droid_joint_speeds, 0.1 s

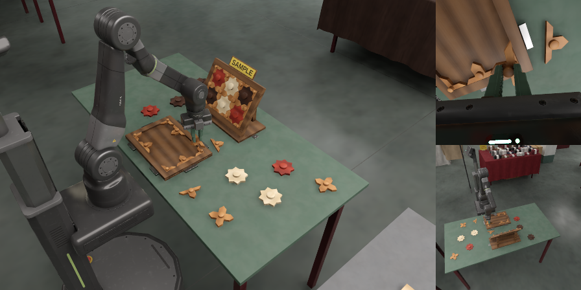R joints -7 28 106 0 46 -64, 447 -19 83, 0 0 -100, 95 -32 0, 16. Torso joints 433. Base. Camera -176 -945 1061, 46 58 -67, 79 -62 0

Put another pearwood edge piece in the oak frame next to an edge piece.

[-0.49, 0.19, 0.00, -0.06, -0.11, 0.02, 1.00, 0.000, 0.000, 0.000, 0.00]
